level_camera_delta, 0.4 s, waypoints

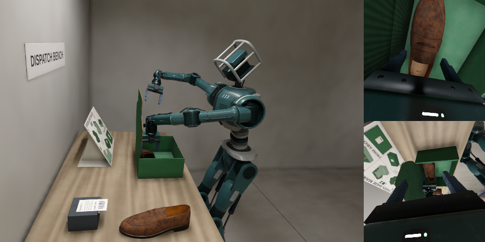R -173 391 1725, -8 86 -50, 95 21 22, 90. L -139 627 1379, -5 99 16, 95 -1 30, 87. Base. Camera 733, 3 29 96, 99 -10 0

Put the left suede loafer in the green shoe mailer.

R500500500 L544435453500489500523
